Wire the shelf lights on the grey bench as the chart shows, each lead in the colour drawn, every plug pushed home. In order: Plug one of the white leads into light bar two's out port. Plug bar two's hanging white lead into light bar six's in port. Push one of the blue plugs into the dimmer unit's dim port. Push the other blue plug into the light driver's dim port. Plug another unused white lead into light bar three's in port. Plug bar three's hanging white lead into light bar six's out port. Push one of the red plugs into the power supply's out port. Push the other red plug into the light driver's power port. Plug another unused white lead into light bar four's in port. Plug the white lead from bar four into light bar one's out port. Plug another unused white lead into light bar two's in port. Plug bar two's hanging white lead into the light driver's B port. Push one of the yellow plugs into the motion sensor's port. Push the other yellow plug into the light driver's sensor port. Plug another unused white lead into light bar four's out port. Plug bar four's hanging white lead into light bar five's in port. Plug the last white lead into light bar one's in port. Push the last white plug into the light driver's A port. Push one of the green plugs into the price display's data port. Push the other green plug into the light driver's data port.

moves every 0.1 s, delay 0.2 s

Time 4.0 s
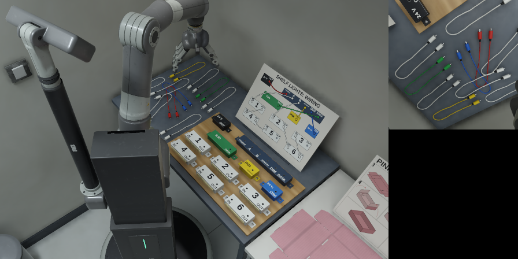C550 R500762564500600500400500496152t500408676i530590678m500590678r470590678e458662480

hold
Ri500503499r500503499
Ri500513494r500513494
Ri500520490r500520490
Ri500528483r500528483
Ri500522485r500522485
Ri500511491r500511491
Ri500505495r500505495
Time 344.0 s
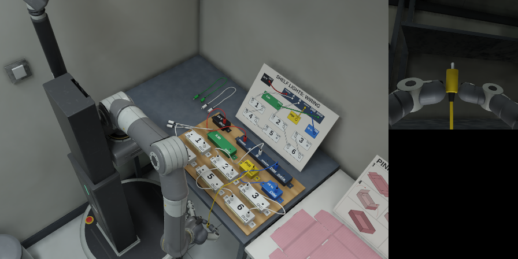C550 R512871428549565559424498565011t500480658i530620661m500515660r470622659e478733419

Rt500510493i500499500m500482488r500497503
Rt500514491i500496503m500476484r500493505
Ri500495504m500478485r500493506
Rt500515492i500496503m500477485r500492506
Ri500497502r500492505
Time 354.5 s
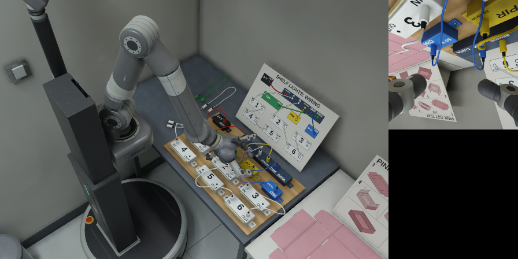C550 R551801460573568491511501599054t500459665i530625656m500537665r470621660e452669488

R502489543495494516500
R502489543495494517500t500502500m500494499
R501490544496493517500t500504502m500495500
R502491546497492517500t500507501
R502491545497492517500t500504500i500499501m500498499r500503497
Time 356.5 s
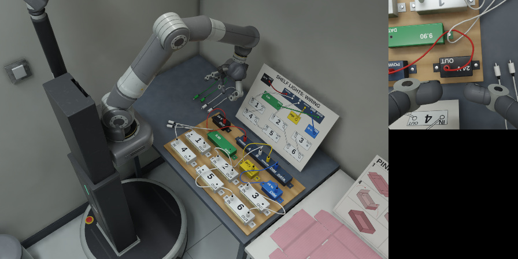C550 R531795549469592475445505584022t500476658i530625657m500521660r470625657e484688514

R476530537500495513500
R476530536500495513500
R478532534500494512500
R485536526501493508500
R492538517502492504500
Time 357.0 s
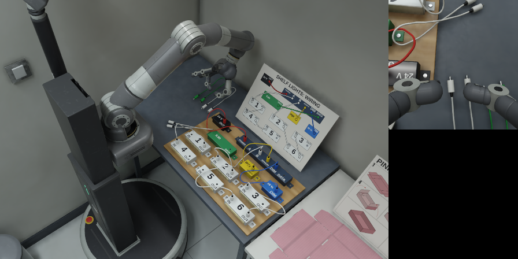C550 R517811569450581469437491577022t500476658i530625657m500521660r470625657e496707529

R497532508502493501500
R499524504501495499500
R500512502501497498500
R500503500
hold
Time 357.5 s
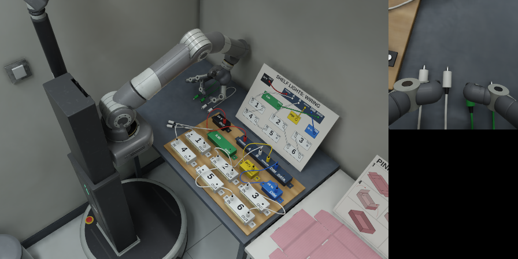C550 R514828576450578463428486568022t500476658i530625657m500521660r470625657e500718536

hold
hold
hold
R504506504
R507514507501501500500
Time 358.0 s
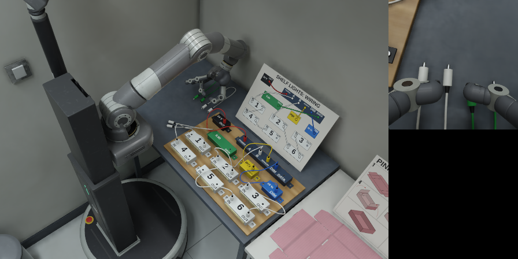C550 R514828576451579464428487568022t500476658i530625657m500521660r470625657e499717536

R506520506
R503521502
R498516498500500500500
R495509495
R494504493e503497492
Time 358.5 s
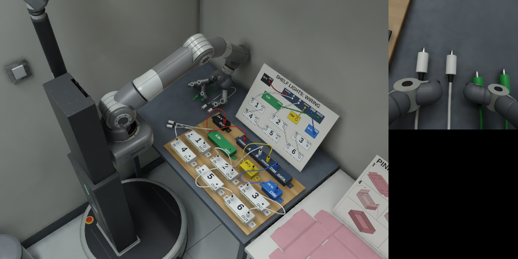C550 R516837578450579464429486569022t500476658i530625657m500521660r470625657e502725539

R493501492
R494502493
R494503495
R497502497
hold
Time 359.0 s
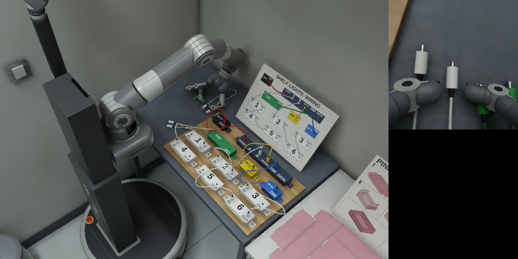C550 R512839575451579465429486569022t500476658i530625657m500521659r470625657e503723535

hold
Rt500505501m500497501
Rt500506501m500496501
hold
Rt500504500m500495500
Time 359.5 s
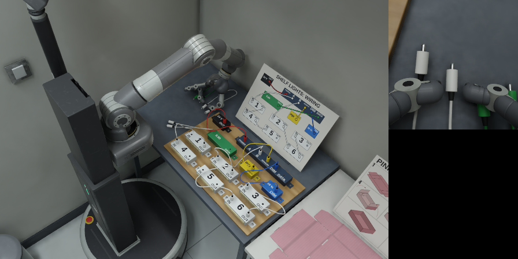C550 R512839574450579465429486569016t500479658i530625657m500519660r470625657e503722535

Rt500503500m500495500
Rt500503500m500495500
Rt500504500m500495500
Rt500500499m500499499
Rt500503498i500497502m500494497r500497502
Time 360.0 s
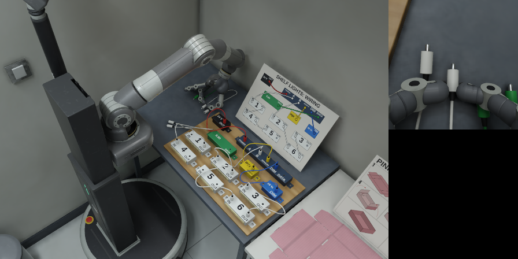C550 R512839574451579465429486569007t500483658i530625657m500513660r470625657e503722535

Rt500504497i500495504m500493496r500495504
Ri500494505m500492496r500493506
Rt500505497i500494505m500491496r500494505
Ri500494505r500494505
Rt500506497i500494504m500490495r500495504
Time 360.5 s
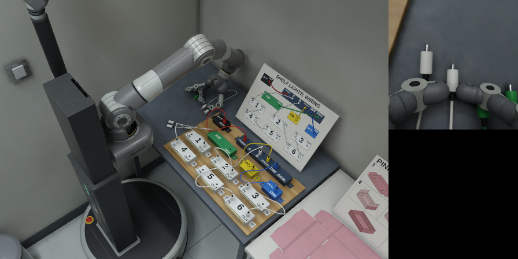C550 R512839574450579465429486569006t500483658i530619662m500513660r470618662e503723535

Ri500495504m500489494r500496503
R500500499
R500497499t500508496i500497502m500488494
R500492500m500487493r500497502
R500484500t500509495i500498501m500486492r500496502
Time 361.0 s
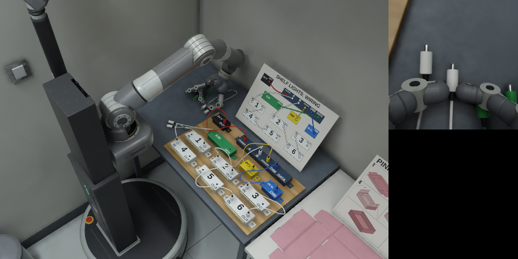C550 R512838574450579465429486569006t500483658i530612667m500513660r470614666e503722535

R500479500i500495503m500485492r500494504
R500480500t500508495i500492505m500487493r500492505
R500483500i500492505r500492505
R500490500i500492504r500492504
R500497500i500494503r500494503
